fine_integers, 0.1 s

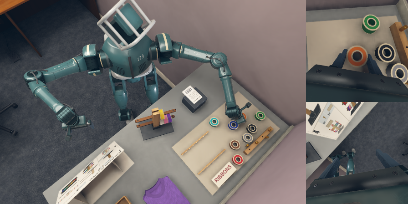R 433 -318 222, 0 0 -100, 0 -100 0, 110. L 479 639 33, -6 59 -81, 99 10 0, 58. Base. Camera 821 12 1274, -41 7 -91, 19 98 -1
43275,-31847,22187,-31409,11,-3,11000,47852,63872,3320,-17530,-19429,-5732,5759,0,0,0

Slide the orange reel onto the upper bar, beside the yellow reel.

43256,-31860,22193,-31406,16,-14,11000,47702,63390,5614,-17643,-19543,-5573,5116,9,-10,-3
